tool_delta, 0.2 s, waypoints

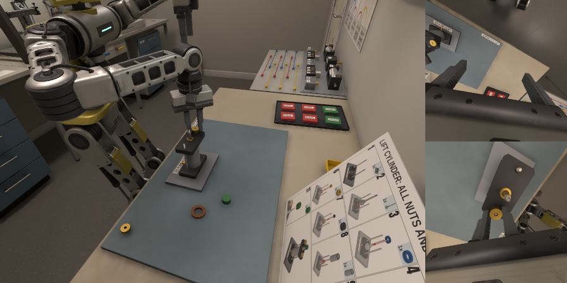R -71 374 573, 0 100 0, -94 0 -33, 23. L -94 167 826, 0 100 0, 7 0 100, 110. Base. Camera 526, -3 60 80, 100 5 0

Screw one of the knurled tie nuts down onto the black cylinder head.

R501500500500500522477 L500500500
